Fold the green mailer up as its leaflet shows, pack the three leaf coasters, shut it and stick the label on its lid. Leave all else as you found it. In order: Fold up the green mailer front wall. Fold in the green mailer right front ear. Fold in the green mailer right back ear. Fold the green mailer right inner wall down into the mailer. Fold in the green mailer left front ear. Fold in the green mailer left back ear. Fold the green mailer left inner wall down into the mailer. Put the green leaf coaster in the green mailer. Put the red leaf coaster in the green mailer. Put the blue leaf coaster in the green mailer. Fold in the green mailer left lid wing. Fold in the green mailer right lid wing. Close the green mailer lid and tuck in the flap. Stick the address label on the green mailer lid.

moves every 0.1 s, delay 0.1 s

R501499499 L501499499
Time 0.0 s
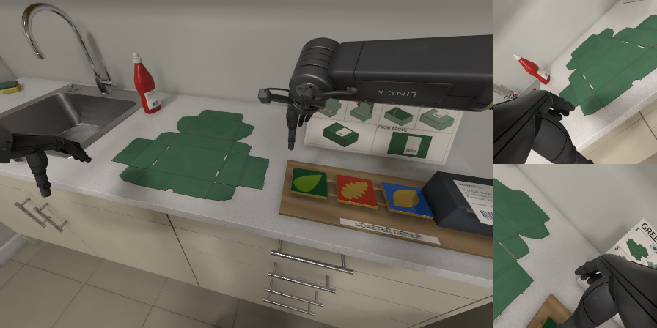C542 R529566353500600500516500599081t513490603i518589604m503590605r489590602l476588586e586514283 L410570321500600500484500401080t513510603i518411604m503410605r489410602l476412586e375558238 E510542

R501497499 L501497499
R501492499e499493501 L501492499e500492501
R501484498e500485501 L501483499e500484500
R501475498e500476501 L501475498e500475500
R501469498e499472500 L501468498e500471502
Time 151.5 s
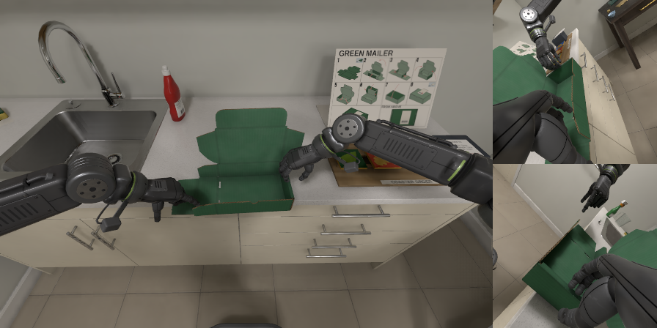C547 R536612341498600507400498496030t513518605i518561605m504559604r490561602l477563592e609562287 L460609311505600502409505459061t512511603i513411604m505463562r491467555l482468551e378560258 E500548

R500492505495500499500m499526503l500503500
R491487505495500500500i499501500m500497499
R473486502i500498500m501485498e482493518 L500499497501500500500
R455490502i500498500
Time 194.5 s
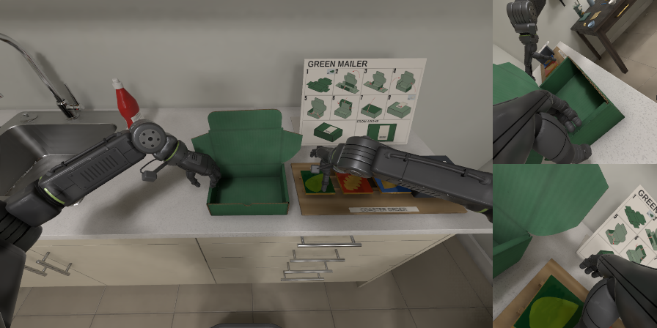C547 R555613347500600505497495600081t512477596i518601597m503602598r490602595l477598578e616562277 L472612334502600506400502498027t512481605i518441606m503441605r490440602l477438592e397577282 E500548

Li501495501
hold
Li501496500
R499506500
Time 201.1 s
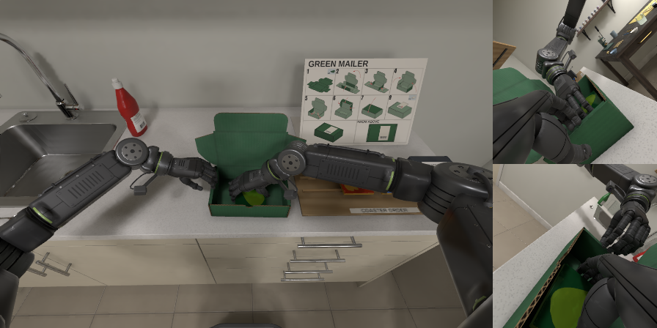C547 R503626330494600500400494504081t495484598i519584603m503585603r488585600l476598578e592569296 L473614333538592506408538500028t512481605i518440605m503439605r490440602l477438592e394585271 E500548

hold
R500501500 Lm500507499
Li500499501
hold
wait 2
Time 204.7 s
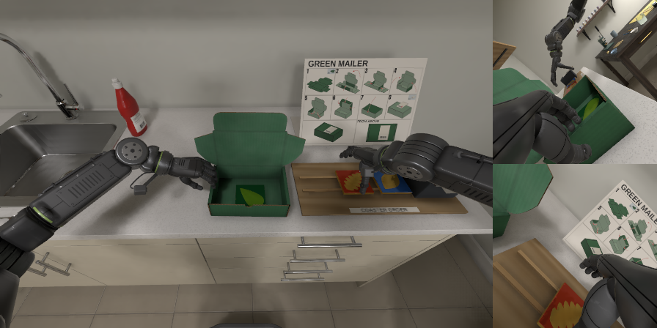C547 R578608342499600505491495599081t513477597i518602597m503602598r489602595l477597578e627554258 L473614334538592507408538500028t512481605i518439606m503441605r490440602l477438592e394585272 E500548

R516513513 Lm500504499
L498504499
Lm500503500
hold
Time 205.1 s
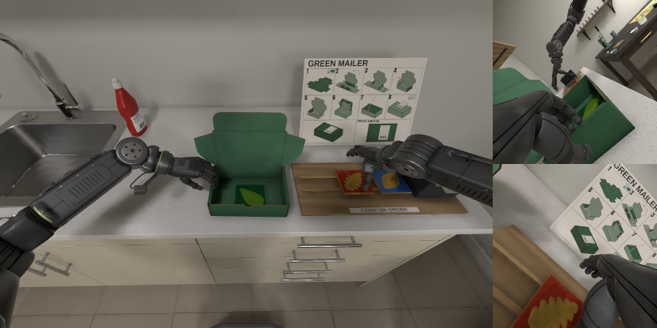C547 R584613347499600505497495600081t513477597i518602597m503602598r489602595l477597579e626556260 L473614334538592506408538500028t512481605i518440605m503441605r490440602l477438592e394585272 E500548

hold
Li499502500
Lm500503500
R498499500
R497499500 Li500502500
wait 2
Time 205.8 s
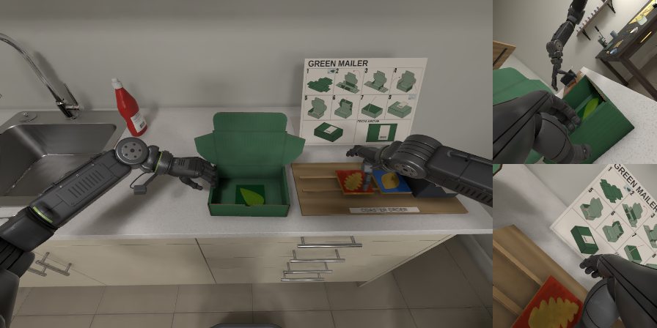C547 R584613348500600505497495600081t513477597i518602597m503602598r489602595l477597579e626556260 L473614334538592506408538500028t512481605i517440605m503441605r490440602l477438592e394585272 E500548

hold
R499511499500499500500
R499523498500498500500
R499531498 Li500503500m500502501
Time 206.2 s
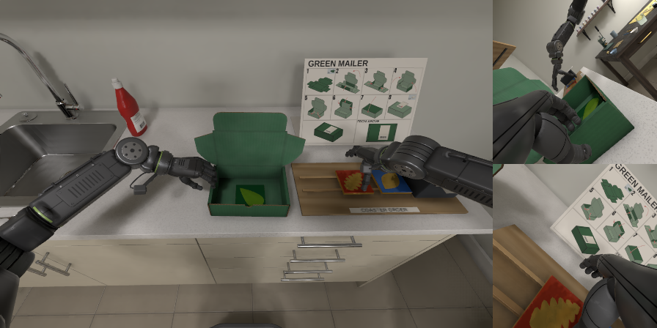C547 R583615348500600505497495600081t513477597i518602597m503602598r489602595l477597579e626556261 L473614334538592506408538500028t512481605i517440605m503441605r490440602l477438592e394585272 E500548

R500530499
R499523499
R499516499
R499508499 Lm500502500
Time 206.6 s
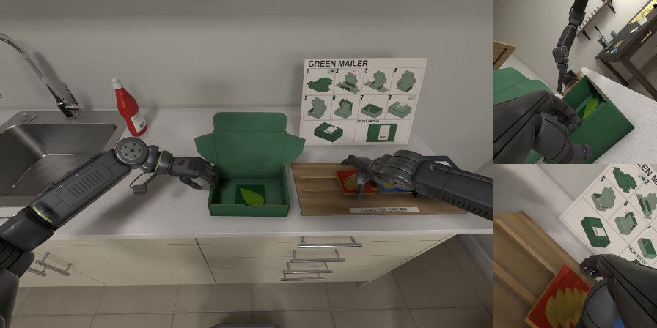C547 R583624347500600505495495600081t513477597i518602597m503602598r489602595l477597579e625559262 L473614334538592506408538500028t512481605i518440606m503441605r490440602l477438592e394585272 E500548

hold
hold
hold
Rt493500500i501497502m500497503r499497503
Rt492506503i501493503m500494502r499493503
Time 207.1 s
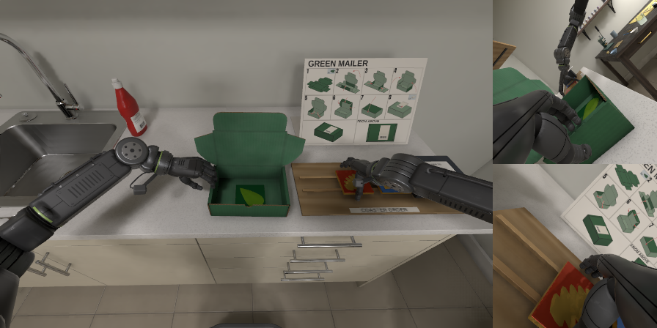C547 R583626347499600505495495600081t513477597i518602597m503602598r489602595l477597579e625560262 L473614334538592506408538500028t512481605i518440606m503441605r490440602l477438592e394585272 E500548

Rt492509504i501493503m500492502r499492503 Li500503499
Rt492509503i500493503m500492502r499492503
Rt491508502i500492503m500492502r500492502 Lm500501501
Rt492510502i500492503m500493502r500492502
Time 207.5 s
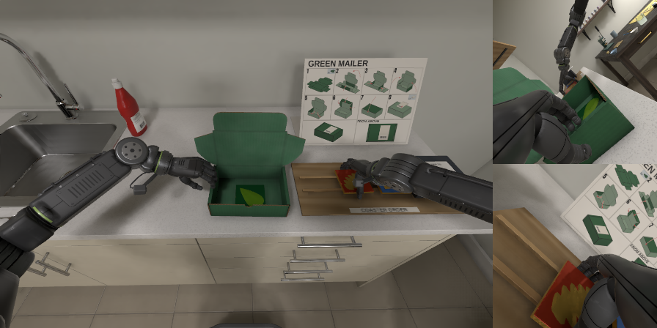C547 R583626347499600505496495600081t502485600i519593601m503593601r488593599l476597578e625560262 L473614334538592506408538500028t512481605i518441605m503441605r490440602l477438592e394585272 E500548

R499500500t494512502i500492502m500493501r500492502
Rt496512502i500492502m500493501r500492502
Rt497513503i500492502m500492501
Rt500515504i500492502 Li500502500
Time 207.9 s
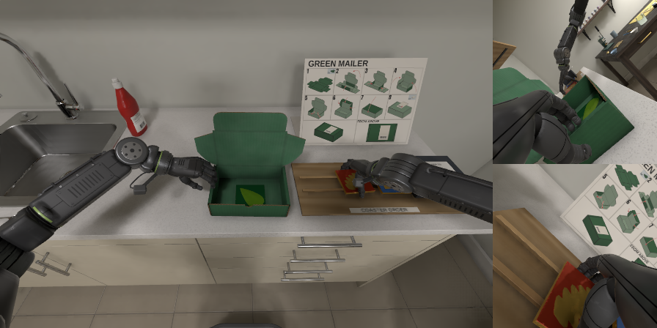C547 R583626347500600506496494600081t495488599i519588602m503588602r488589600l476598578e625560262 L473614334538592506408538500028t512481605i518441605m503440605r490440602l477438592e394585272 E500548

Rt502515505m500494501 Lm500501500
Rm500495500
hold
hold
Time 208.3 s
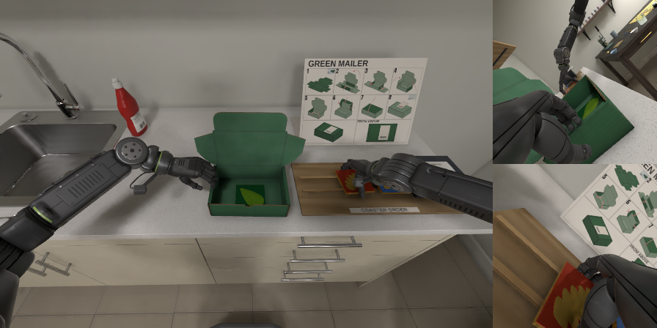C547 R583626347500600506495494600081t495486599i519587603m503588602r488588600l476598578e625560262 L473614334538592506408538500028t512481605i518440605m503440605r490440602l477438592e394585272 E500548

R500499499
R500496499
R499490500
R498482499
R491468492500497500500 Lm500501501
R485458486500494500500
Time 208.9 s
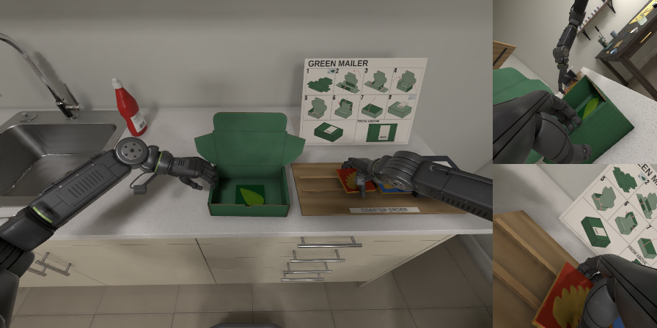C547 R583622347499600505495495600081t496486599i519587603m503588602r488588600l476598578e625558261 L473614334538592506408538500028t512481605i518440605m503440605r490440602l477438592e394585272 E500548

R486465486500494500500
hold
R496494497
hold
